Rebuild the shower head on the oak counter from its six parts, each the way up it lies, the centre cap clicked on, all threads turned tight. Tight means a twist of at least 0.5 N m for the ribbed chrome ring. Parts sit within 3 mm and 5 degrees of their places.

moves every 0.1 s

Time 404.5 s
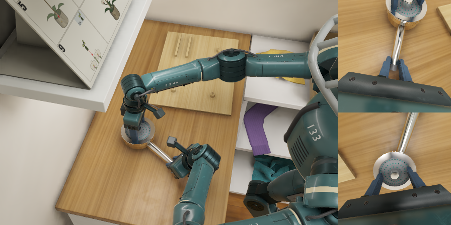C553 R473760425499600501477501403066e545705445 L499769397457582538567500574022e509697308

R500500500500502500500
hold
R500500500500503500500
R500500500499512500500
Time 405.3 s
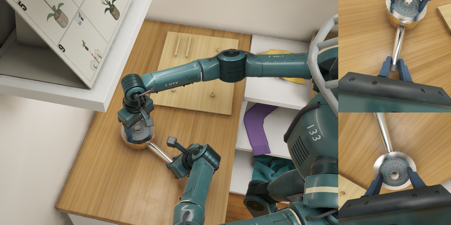C553 R473760425499600500423500437066e545705445 L499769397457582538567500574022e509697308

R500500500500552500500
R500500500500551501500
R500500500500551501500
R500501500500552501500
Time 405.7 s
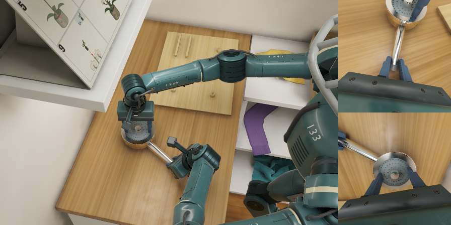C553 R473760425499600500401499510066e546706445 L499769397457582538567501574022e509697308

R500501500500552500500e501504498
R500501500500551500500
R500501500500551501500
R500501500500552501500
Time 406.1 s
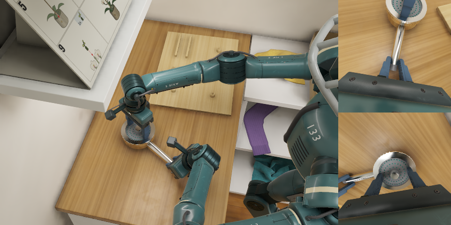C553 R473760425499600500437499578066e546707444 L499769397457582538567500574022e509697308

R500501500500552501500
R500501500501552500500
R500501500501552500500
R500501500501551501500e501506498
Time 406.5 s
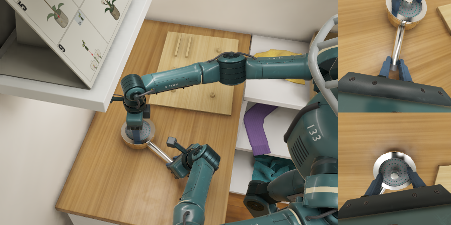C553 R473760425499600501512499599066e546708443 L500769397457582539567500574022e509697308

R500501500500551501500
R500501500500552500500
R500501500501551500500
R500501500501543500500
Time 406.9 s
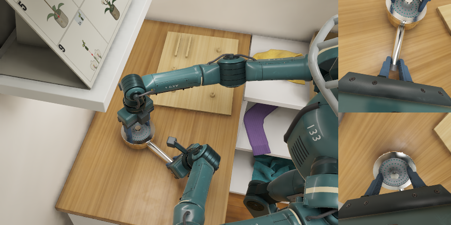C553 R473760425499600501577500563066e546709443 L500769397457582539567500574022e509697308

R501501500501534500500
R501501500501526500500
R500501500500520500500
R500501500500517500500
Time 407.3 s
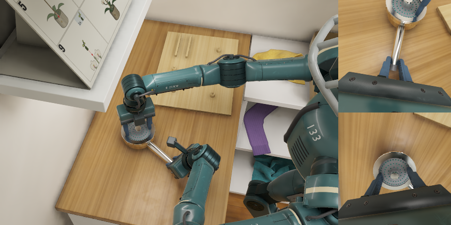C553 R473761425499600501594501533066e546710443 L499769397457582538567500574022e509697308

R500501500501517500500
R500501499501517499500
R500501500500517500500
R500501500500518500500
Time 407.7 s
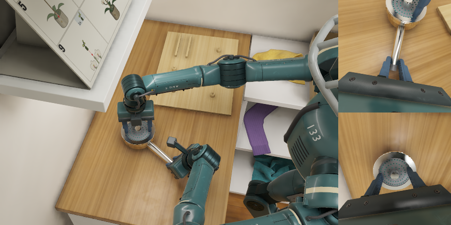C553 R473761425499600501600501504066e546710442 L499769397457582538567500574022e509697308

R500501500500518500500
R500501500501518500500
R500501500501518500500
R500501500500518499500
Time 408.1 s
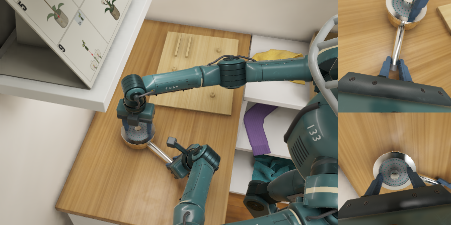C553 R473761425499600501598501478066e546710442 L499769397457582539567500574022e509697307

R500500500500497500500 L500500500500500500500
hold
hold
hold
hold
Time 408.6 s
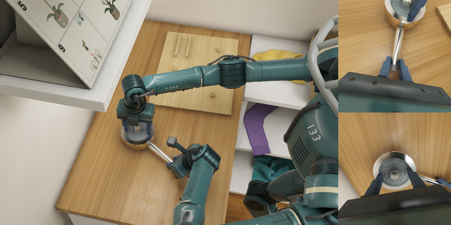C553 R472761425499600501598501482066e546710442 L500769397458582539567500574022e509697307

hold
R500500501501502500500
R500500501501505500500
R500500500500507500500
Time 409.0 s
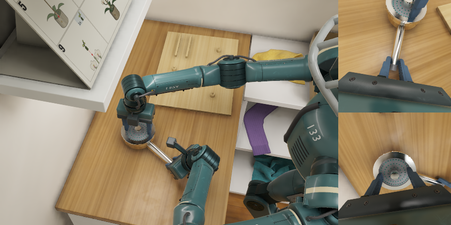C553 R473760425499600501598501479066e546710442 L499769397458582539568500573022e509697307

R500500500500508500500
R500500500500506500500
hold
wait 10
R499500499500503500490
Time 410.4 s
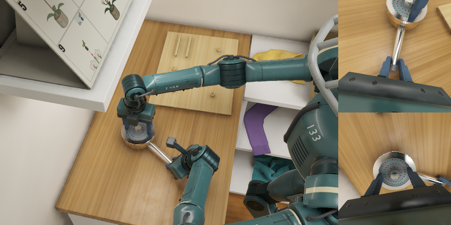C553 R473761425499600501597501475066e546710443 L499769397457582539568501574022e509697307

hold
hold
R500500501
L500500500500500500538
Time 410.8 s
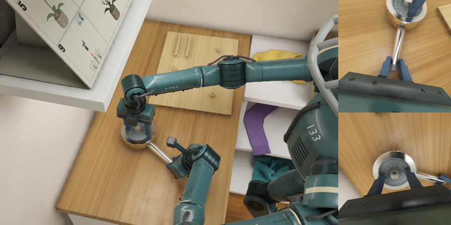C553 R473760425499600501596501473056e546710442 L499769397457582538567500574022e509697308

R500498501500501500500
R500494500
R500488500
R501482501
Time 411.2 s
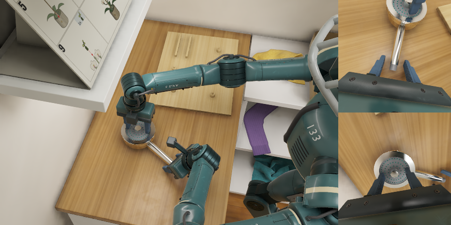C553 R473758425499600501596501472056e546709443 L499769397457582538567500574055e509697308

R505478504500500503500 L501499499
R511477509499500507524 L503496498
R517479514499500510500 L505491497
R521480517499500513500 L506487495
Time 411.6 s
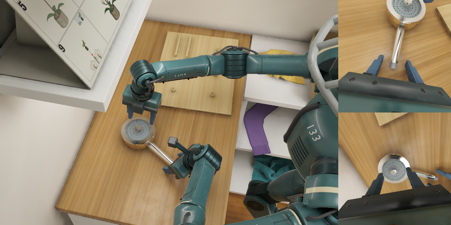C553 R477748429489599501595511472066e550713456 L501767396457582538567500574060e509696306

R523480519499500514500 L508484492
R524479519499500514500 L509480491
R521482516499500511500e514506521 L510475491e503483490
R515488512499500508500e517509518 L511470490e503479489
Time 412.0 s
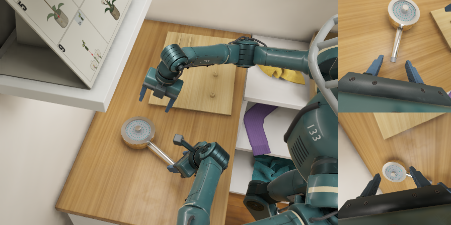C553 R487739436469595500591529472080e562719473 L505758392457582539567500574060e510691302

R508494507500500505500 L511467489e505480489
L511468489e506481489
R500499500 L508473491e505483490
L505481494
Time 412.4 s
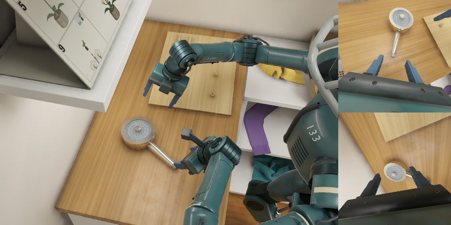C553 R489737438465594500590534472080e564720476 L509744388457582539567500574060e513682297

L504490498
hold
L500500500
hold
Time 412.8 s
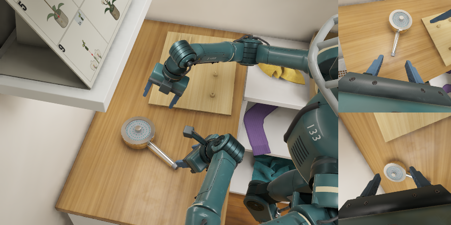C553 R490738438465594500590533472080e564720476 L510741387457582539567500574060e513681296

hold
hold
hold
hold
